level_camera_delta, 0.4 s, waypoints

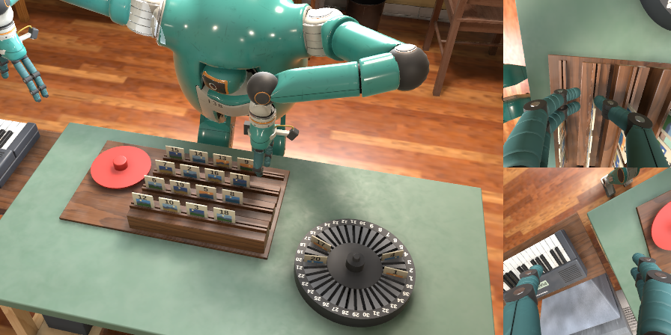R -587 846 1141, 0 100 0, 80 0 -60, 126, tips 0 -75 146, 12 74 147, -12 74 147. L 27 940 937, 0 100 0, -21 0 -98, 19, tips 0 19 146, 12 -17 146, -12 -17 147. Base. Camera 1039, 0 71 70, 100 0 0

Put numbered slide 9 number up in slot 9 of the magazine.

R500500500i500500500m500500500 L467508565500503501501t500500500i500500500m500500500 B500500500
